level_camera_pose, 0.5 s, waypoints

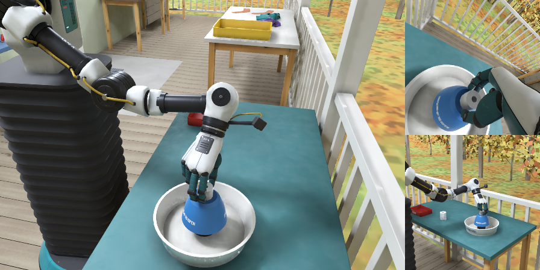R 19 501 554, 0 100 0, -48 1 -88, 42, tips 15 18 124, 23 76 126, 6 75 126, -10 40 66, -21 39 60. Base. Camera 642, 1 53 85, 100 -2 0
R505625388500600500452501412042t500500500i500500500m500500500r500500500l500500500 B500500500

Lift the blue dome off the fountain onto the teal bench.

R504625389500600500449500414040t500503500i500497500m500498500
